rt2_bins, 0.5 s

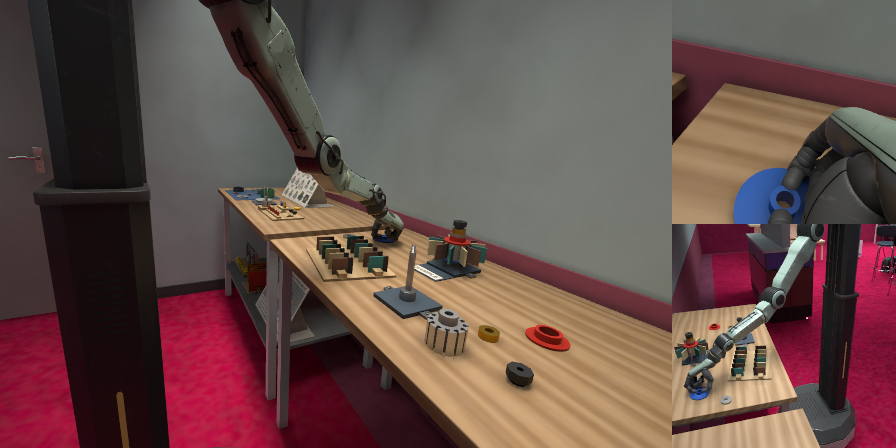R 765 328 7, 12 40 -91, 97 -25 2, 9, tips 23 35 129, 24 75 131, 8 52 81, -14 49 73. Base. Camera -76 -626 372, 52 82 -24, 85 -52 6

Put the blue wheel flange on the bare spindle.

0 108 91 155 129 128 130 255 128 128 128 128 128 128 128 129 125 128 129 125 128 128 128
